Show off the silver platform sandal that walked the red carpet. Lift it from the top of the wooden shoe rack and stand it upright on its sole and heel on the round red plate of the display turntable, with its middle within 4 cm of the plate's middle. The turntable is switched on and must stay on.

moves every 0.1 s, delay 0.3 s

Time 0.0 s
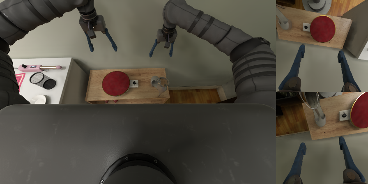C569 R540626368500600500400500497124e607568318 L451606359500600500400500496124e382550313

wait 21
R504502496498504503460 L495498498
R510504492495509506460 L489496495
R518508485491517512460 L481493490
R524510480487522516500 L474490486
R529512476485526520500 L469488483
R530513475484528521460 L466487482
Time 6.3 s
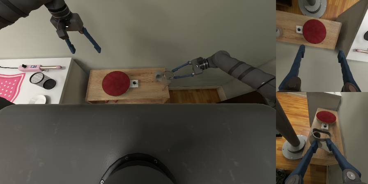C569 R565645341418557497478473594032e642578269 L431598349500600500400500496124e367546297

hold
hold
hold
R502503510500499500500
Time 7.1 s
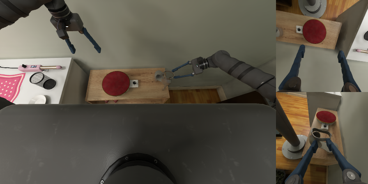C569 R566646344418557496477473593032e641580272 L431598349500600500400500496124e367546297

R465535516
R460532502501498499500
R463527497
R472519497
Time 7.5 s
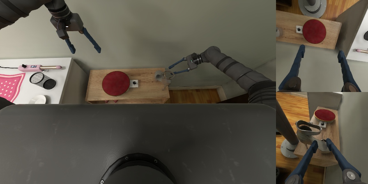C569 R560655355418556489470474592032e629589285 L431598349500600500400500496124e367546297

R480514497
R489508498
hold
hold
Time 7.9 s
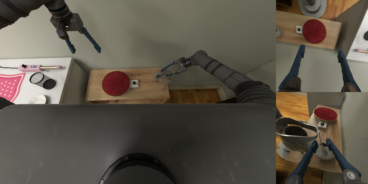C569 R550663354418556489470473591032e625594287 L431598349500600500400500496124e367546297

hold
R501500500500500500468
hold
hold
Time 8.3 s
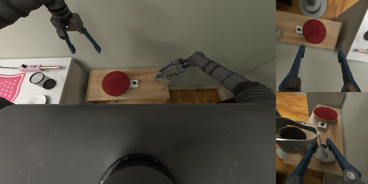C569 R548664354418556489470473592032e624595287 L431598349500600500400500496124e367546297

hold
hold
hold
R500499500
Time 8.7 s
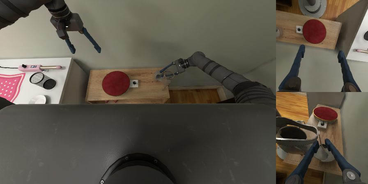C569 R548664354418556489470473591001e624595287 L431598349500600500400500496124e367546297

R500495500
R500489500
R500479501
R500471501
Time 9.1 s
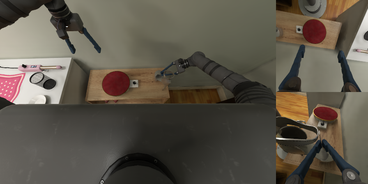C569 R548664354418557489470473592001e624595287 L431598349500600500400500496124e367546297

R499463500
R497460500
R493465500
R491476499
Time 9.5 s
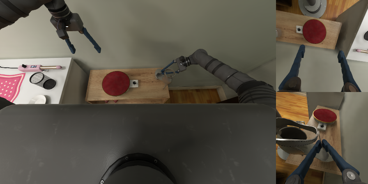C569 R548656354418557490470473592001e627591286 L431598349500600500400500496124e367546297

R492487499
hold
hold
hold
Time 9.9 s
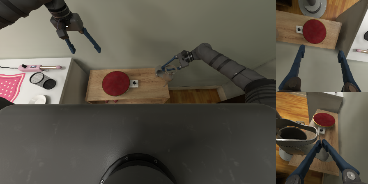C569 R546646354418557489470473591001e630587286 L431598349500600500400500496124e367546297

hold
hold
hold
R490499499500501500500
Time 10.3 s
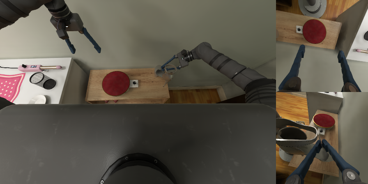C569 R545646354418556489470473592001e630587286 L431598349500600500400500496124e367546297

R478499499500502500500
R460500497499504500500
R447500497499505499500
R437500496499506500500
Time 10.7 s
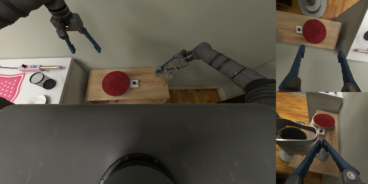C569 R543646353418556490471473592001e629588286 L431598349500600500400500496124e367546297

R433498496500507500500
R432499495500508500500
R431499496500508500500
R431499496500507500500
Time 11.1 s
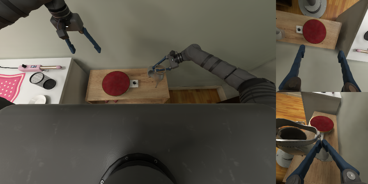C569 R523646352418557494476475594001e625592290 L431598349500600500400500496124e367546297

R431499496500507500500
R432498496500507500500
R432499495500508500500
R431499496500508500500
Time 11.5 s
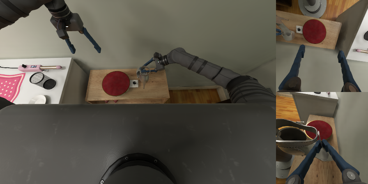C569 R500646351418557501484475595001e616596296 L431598349500600500400500496124e367546297

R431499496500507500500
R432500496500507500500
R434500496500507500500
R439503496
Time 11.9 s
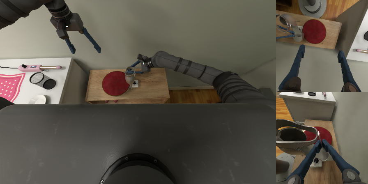C569 R477647350419558508492475597001e602600304 L431598349500600500400500496124e367546297

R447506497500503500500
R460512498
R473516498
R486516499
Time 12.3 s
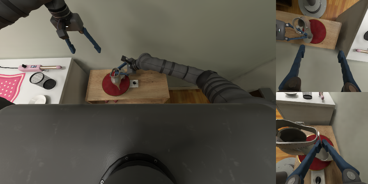C569 R455647348419558512498476597001e585605308 L431598349500600500400500496124e367546297

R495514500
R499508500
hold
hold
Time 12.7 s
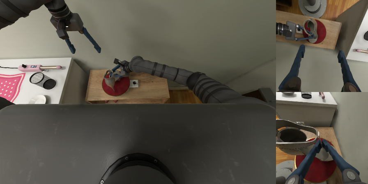C569 R448652348419558513498476597001e578608307 L431598349500600500400500496124e367546297

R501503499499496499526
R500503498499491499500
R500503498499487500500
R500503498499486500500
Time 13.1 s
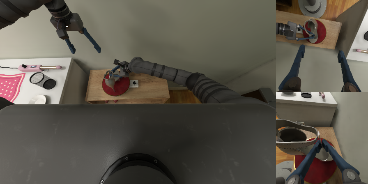C569 R448653348419557512497475597001e577608307 L431598349500600500400500496124e367546297

R500500498500486500500
R501498498500486500500
R509492499500486500500
R520485502500486500500
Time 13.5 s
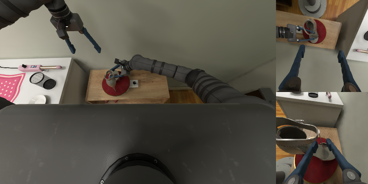C569 R448654347418558500482476595032e575605311 L431598349500600500400500496124e367546297

R534475506500487500500
R545469510500489500500
R552466512
R556468513
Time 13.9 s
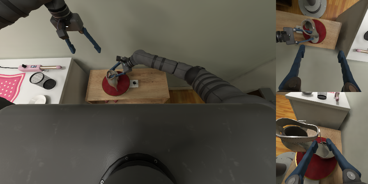C569 R453650348420558487467475591032e577601313 L431598349500600500400500496124e367546297

R558473513
R560477513
R560481514
R558484513
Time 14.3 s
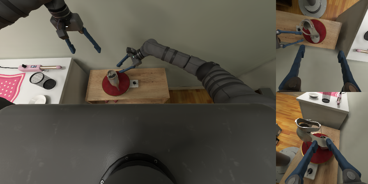C569 R471639352420558483462475589032e591595314 L431598349500600500400500496124e367546297

R548487511
R535491508
R519495504
R509498502
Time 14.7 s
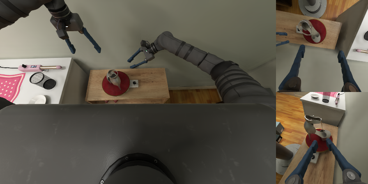C569 R491633356420558483462475589032e604590310 L431598349500600500400500496124e367546297

hold
hold
hold
hold
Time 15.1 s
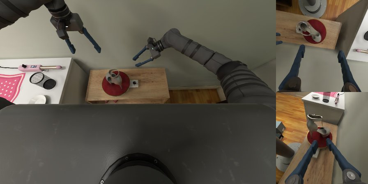C569 R496632357420558482462475589032e606589309 L431598349500600500400500496124e367546297

hold
hold
hold
hold
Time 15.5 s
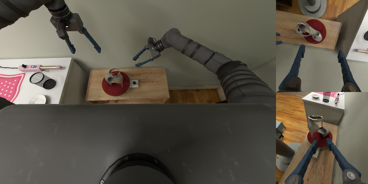C569 R496632357420558482462476589032e606589309 L431598349500600500400500496124e367546297

hold
hold
hold
hold
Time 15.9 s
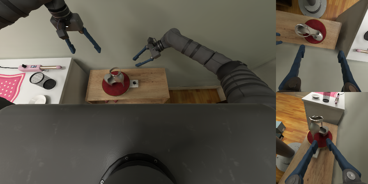C569 R496632357420558482462476589032e606589309 L431598349500600500400500496124e367546297

hold
hold
hold
hold
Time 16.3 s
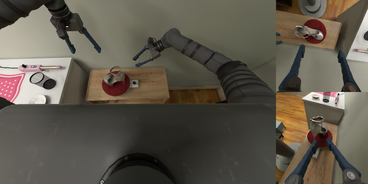C569 R496632357420558482462476589032e606589309 L431598349500600500400500496124e367546297

hold
hold
hold
hold
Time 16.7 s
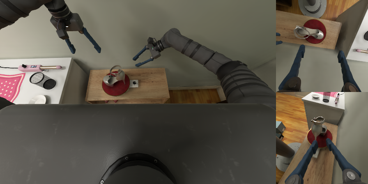C569 R496632357420558482462476589032e606589309 L431598349500600500400500496124e367546297

done
